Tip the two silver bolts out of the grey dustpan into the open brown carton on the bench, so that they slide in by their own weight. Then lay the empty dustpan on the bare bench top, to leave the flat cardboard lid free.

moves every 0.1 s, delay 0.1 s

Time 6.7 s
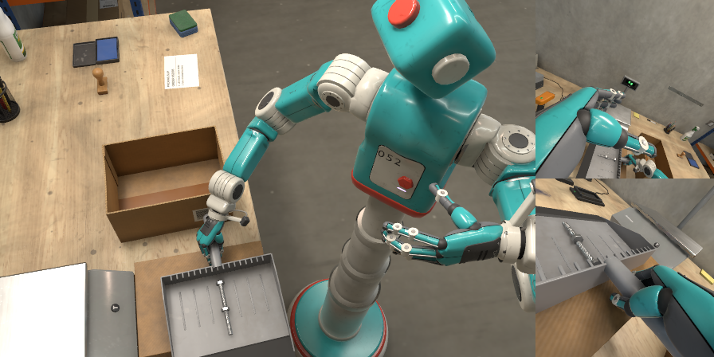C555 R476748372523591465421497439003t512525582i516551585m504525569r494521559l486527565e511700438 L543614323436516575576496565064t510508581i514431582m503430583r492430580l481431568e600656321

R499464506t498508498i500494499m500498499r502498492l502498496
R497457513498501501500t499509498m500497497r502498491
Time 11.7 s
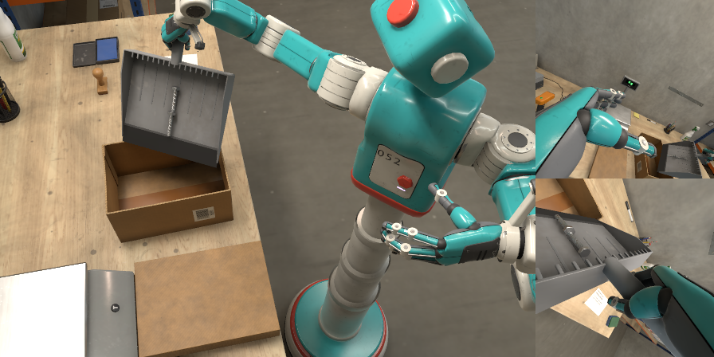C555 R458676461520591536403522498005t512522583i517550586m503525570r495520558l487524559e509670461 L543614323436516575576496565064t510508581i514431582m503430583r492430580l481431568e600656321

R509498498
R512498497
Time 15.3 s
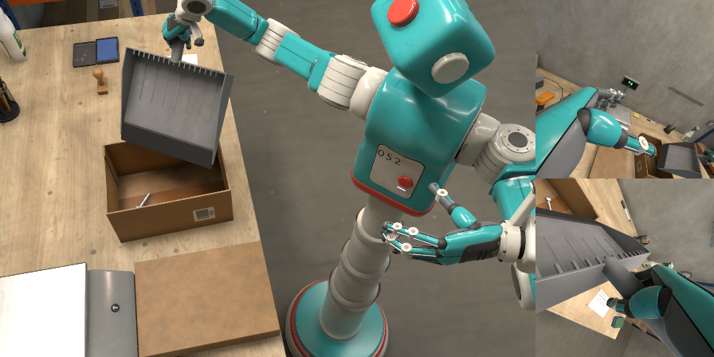C555 R458677463519594527402519502007t511520583i517549586m504524569r495520557l487524559e509672460 L543614323436516575576496565064t510508581i514431582m503430583r492430580l481431568e600656321

R502509513488513507500
R502511513488513508500
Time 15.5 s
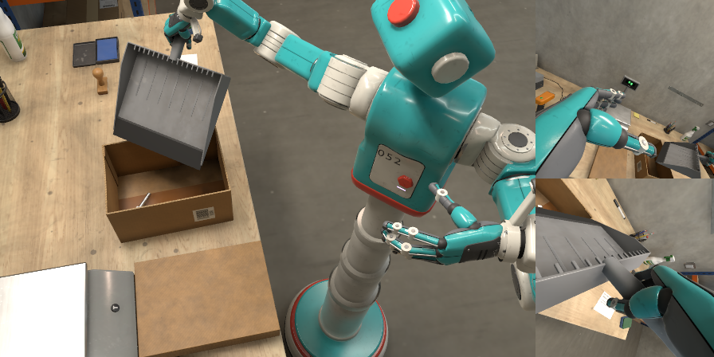C555 R457679466517597517402515509007t511520583i517549586m504524569r495520557l487524559e510674461 L543614323436516575575496565064t510508581i514431582m503430583r492430580l481431568e600656321

R502513514489513508500
R502514514490513508500
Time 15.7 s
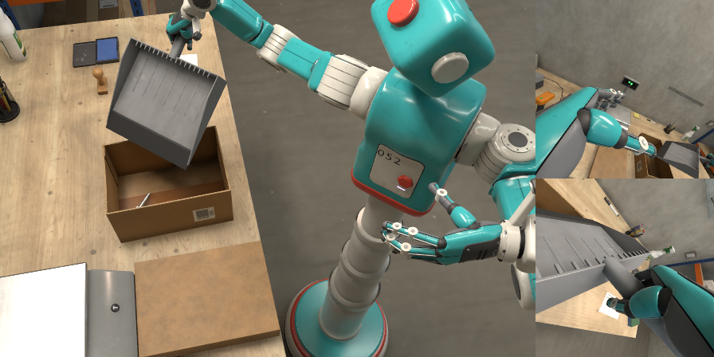C555 R457682468512599507402511518007t511520583i517549586m504524569r495520557l487524559e512677461 L543614323436516575576496565064t510508581i514431582m503430583r492430580l481431568e600656321

R502516514491514508500
R502517514491514509500
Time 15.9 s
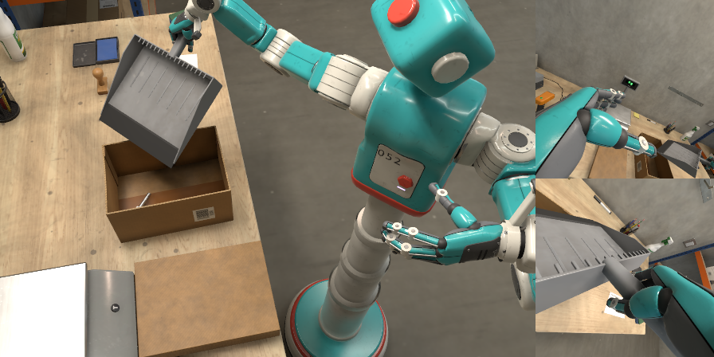C555 R457686472506600497405506529007t511520583i517549586m504524569r495520557l487524559e515681460 L543614323436516575576496565064t510508581i514431582m503430583r492430580l481431568e600656321

R502519513492514510500
R502520513493514510500
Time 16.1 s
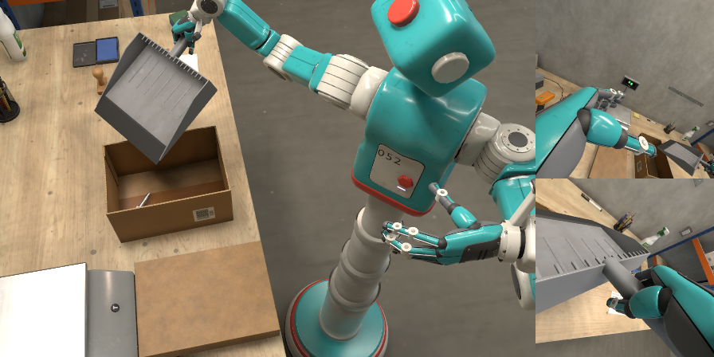C555 R457690474499600491408502539007t511520583i517549586m504524569r495520557l487524559e517685459 L543614323436516575575496565064t510508581i514431582m503430583r492430580l481431568e600656321

R502521514493515509500
R502523514494515510500
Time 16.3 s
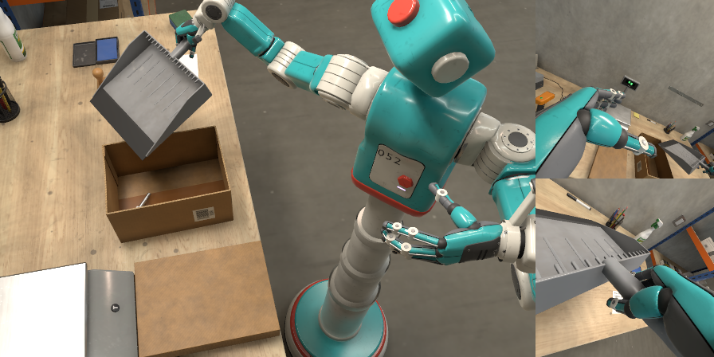C555 R457694476493599488411499546007t511520583i517549586m504524569r495520557l487524559e518687458 L543614323436516575576496565064t510508581i514431582m503430583r492430580l481431568e600656321

R502526514495515510500
R502528514495515510500
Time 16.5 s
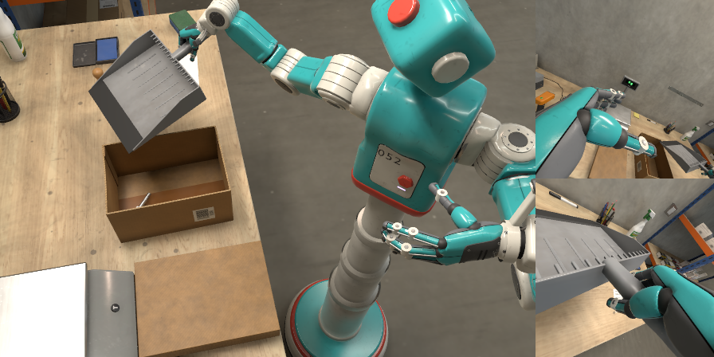C555 R457700480483597485419495558007t511520583i517549586m504524569r495520557l487524559e521693455 L543614323436516575575496565064t510508581i514431582m503430583r492430580l481431568e600656321

R502530514496515510500
R503535513497516510500
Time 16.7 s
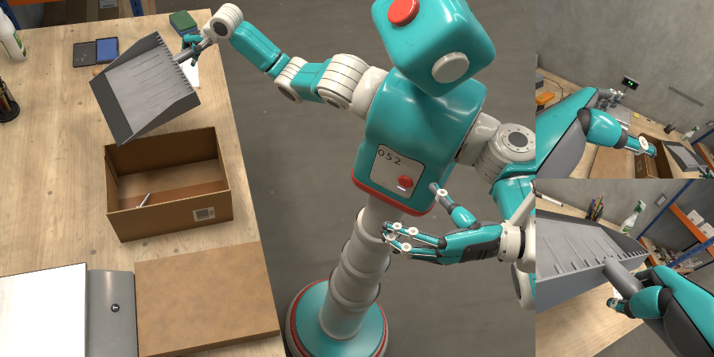C555 R456707483475595484426492567007t511520583i517549586m504524569r495520557l487524559e522696453 L543614323436516575575496565064t510508581i514431582m503430583r492430580l481431568e600656321

R502540513497515510500
R502545511498512508500
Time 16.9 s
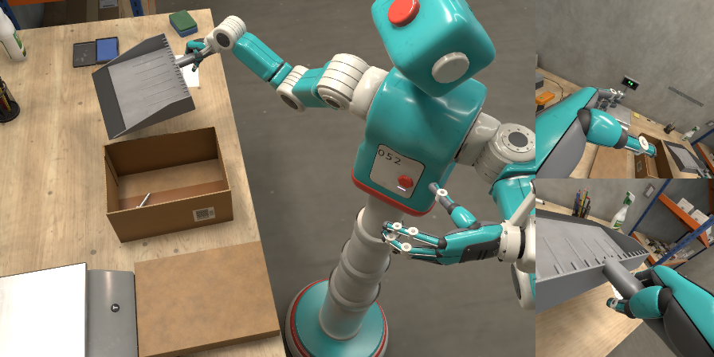C555 R456715486466593485435489575007t511520583i517548586m504524569r495520557l487524559e524700449 L543614323436516575575496565064t510508581i514431582m503430583r492430580l481431568e600656321

R502548508499509506500
R502545504
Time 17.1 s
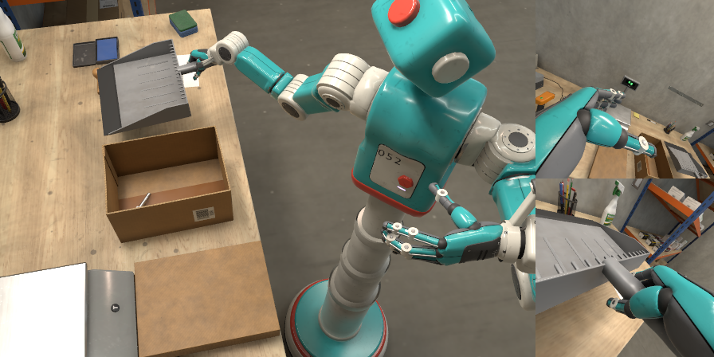C555 R456722488462591487441487580007t511520583i517548586m504524569r495520557l487524559e524701448 L543614323436516575575496565064t510508581i514431582m503430583r492430580l481431568e600656321

R502537502500502502500
R502526501
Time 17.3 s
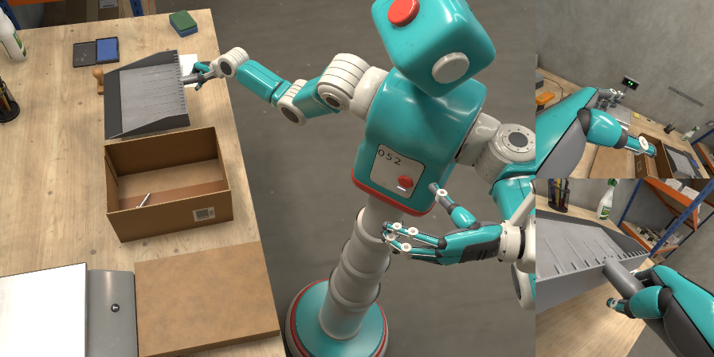C555 R456733488460591488444486582007t511520583i517549586m504524569r495520557l487524559e523702446 L543614323436516575575496565064t510508581i514431582m503430583r492430580l481431568e600656321

R502517501
R502508500
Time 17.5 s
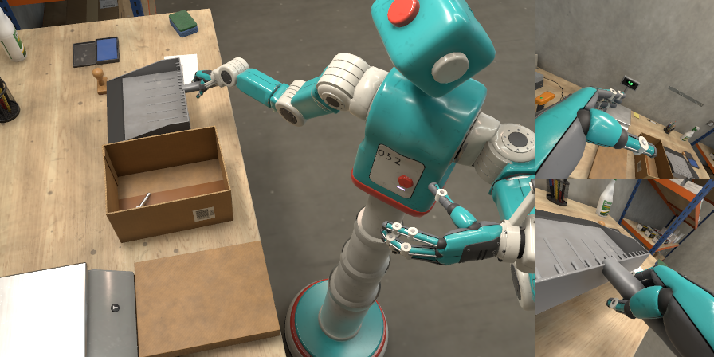C555 R456739489459591488445486582007t511520583i517548586m504524569r495520557l487524559e522702445 L543614323436516575576496565064t510508581i514431582m503430583r492430580l481431568e600656321

R501501500
hold
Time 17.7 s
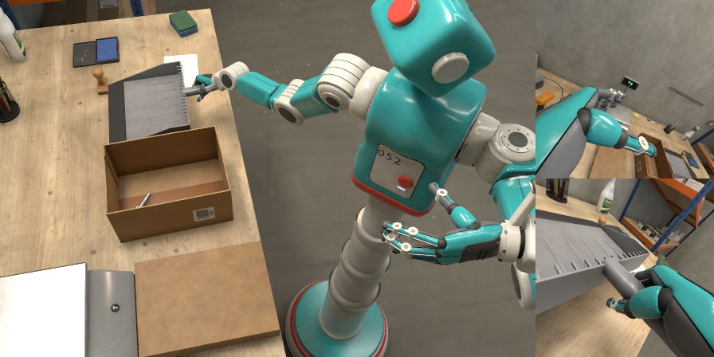C555 R456742489459591488445486582007t511520583i517548586m504524569r495520557l487524559e521702445 L543614323436516575576496565064t510508581i514431582m503430583r492430580l481431568e600656321

hold
hold
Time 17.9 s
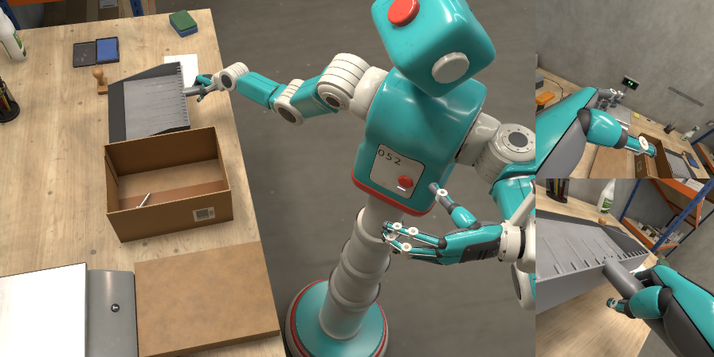C555 R456742489459591488445486582007t511520583i517548586m504524569r495520557l487524559e521701445 L543614323436516575575496565064t510508581i514431582m503430583r492430580l481431568e600656321

R501503501e501503502 L502504501e498505500
R501511501e502511504 L502513500e496514500
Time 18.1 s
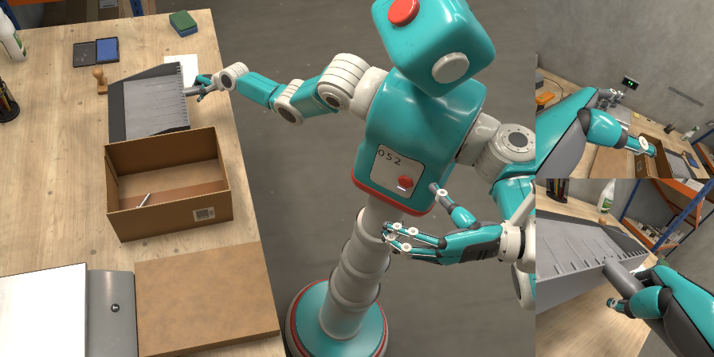C555 R456742489459591488445486582007t511520583i517548586m504524569r495520557l487524559e521702446 L543614323436516575575496565064t510508581i514431582m503430583r492430580l481431568e600656321

R502519500e503518504 L502520500e495522500
R502524500e501520503 L502525500e497526499
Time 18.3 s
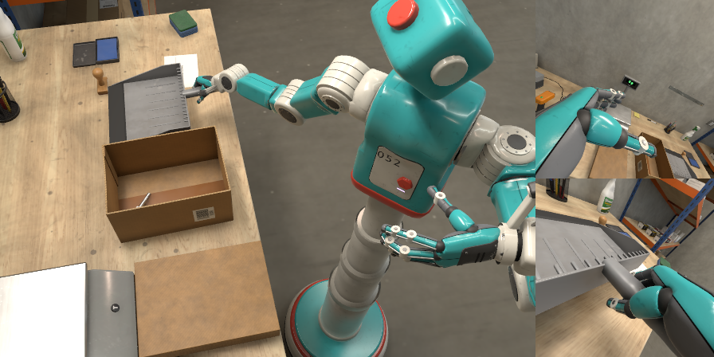C555 R456744489459591488445486582007t511520583i517548586m504524569r495520557l487524559e522703446 L543617323436516575575496565064t510508581i514431582m503430583r492430580l481431568e600659321

R502525500e499519503 L502526500e498527499
R501521501e500519502 L502523501e498524499
